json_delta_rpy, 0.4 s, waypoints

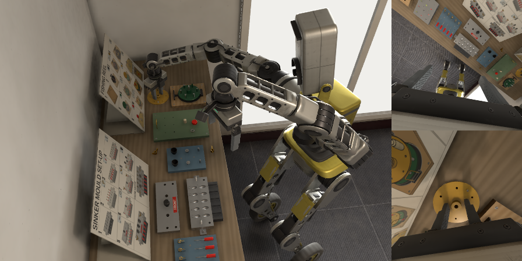R 361 -666 836, 0 0 -100, -94 -35 0, 35. L 446 40 1303, 0 0 -100, 0 -100 0, 110. Base. Camera 861 649 2166, -31 -58 -76, -86 50 -3

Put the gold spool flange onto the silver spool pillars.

{"right": {"position": {"x": 0.6, "y": 0.7, "z": 0.0}, "grip": 0.00}}
